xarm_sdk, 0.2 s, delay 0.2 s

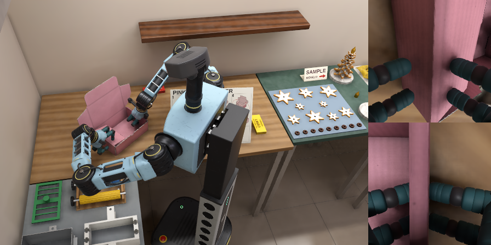R 464 -173 11, 35 -6 -94, -18 -98 0, 3, tips 19 -14 107, 19 5 106, -19 4 106, -19 -16 107. L 477 54 56, -11 -57 -82, -16 -80 58, 34, tips 19 26 110, 19 -24 109, -19 -24 109, -19 26 110. Base. Camera -310 832 1351, 29 -61 -73, -89 -46 3
right.set_servo_cartesian([464.3, -173.4, 10.7, 179.9, -20.7, -10.3])
right.set_gripper_position(21)
right.move_thumb(18.6, -14.2, 106.5)
right.move_index(18.6, 4.7, 106.0)
right.move_middle(-18.6, 4.0, 106.1)
right.move_ring(-18.6, -15.6, 106.8)
left.set_servo_cartesian([476.6, 54.3, 56.4, 144.7, 0.0, -11.3])
left.set_gripper_position(256)
left.move_thumb(18.6, 25.6, 109.9)
left.move_index(18.6, -24.1, 109.3)
left.move_middle(-18.6, -23.6, 108.9)
left.move_ring(-18.6, 26.0, 110.3)
base.move(0.0, 0.0, 0.0)

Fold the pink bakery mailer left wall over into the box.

right.set_servo_cartesian([464.1, -173.3, 8.3, 179.7, -21.0, -10.3])
right.set_gripper_position(0)
right.move_thumb(18.6, -4.5, 99.2)
right.move_index(18.6, -6.4, 96.4)
right.move_middle(-18.6, -6.3, 98.0)
right.move_ring(-18.6, -9.5, 104.7)
left.set_servo_cartesian([491.2, 47.4, 36.4, 168.1, -11.5, -11.3])
left.set_gripper_position(251)
left.move_thumb(18.6, 24.5, 109.7)
left.move_index(18.6, -24.4, 109.4)
left.move_middle(-18.6, -23.8, 109.0)
left.move_ring(-18.6, 25.6, 110.4)
base.move(0.0, 0.1, 0.0)
